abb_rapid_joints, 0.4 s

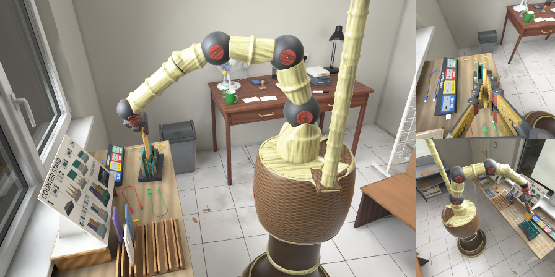R joints 3 18 55 54 -54 60 -67, 698 -231 204, 4 -70 -71, -100 -9 3, 7. Torso joints 303. Base. Camera 325 1002 871, 5 -86 -51, -100 -3 -6
MoveAbsJ [3.3,18.4,54.9,54.0,-53.7,60.1,-67.4], vmax, fine, tool0;
g_MoveTo 6.9;
Set_torso [302.5];
Set_base [0.0,0.0,0.0];

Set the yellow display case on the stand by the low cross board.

MoveAbsJ [10.8,22.0,52.1,51.8,-55.4,55.6,-72.5], vmax, fine, tool0;
g_MoveTo 4.6;
